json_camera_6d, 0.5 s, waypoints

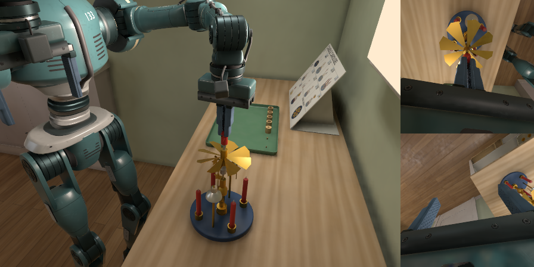R -263 -53 457, 1 85 53, 56 -44 70, 110. L 55 -8 611, 1 85 53, -91 -21 36, 4. Base. Camera 598, -1 -85 -53
{"right": {"position": [-0.263, -0.053, 0.457], "rotation": [-0.826, -0.290, 0.483, 0.563, -0.445, 0.697], "gripper": 0.110}, "left": {"position": [0.055, -0.008, 0.611], "rotation": [-0.419, 0.486, -0.767, -0.908, -0.214, 0.361], "gripper": 0.004}, "base": [0.000, 0.000, 0.000]}

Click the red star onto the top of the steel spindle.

{"right": {"position": [-0.263, -0.053, 0.457], "rotation": [-0.826, -0.290, 0.483, 0.563, -0.444, 0.697], "gripper": 0.110}, "left": {"position": [0.056, 0.005, 0.621], "rotation": [-0.415, 0.485, -0.770, -0.910, -0.209, 0.359], "gripper": 0.000}, "base": [0.000, 0.000, 0.000]}
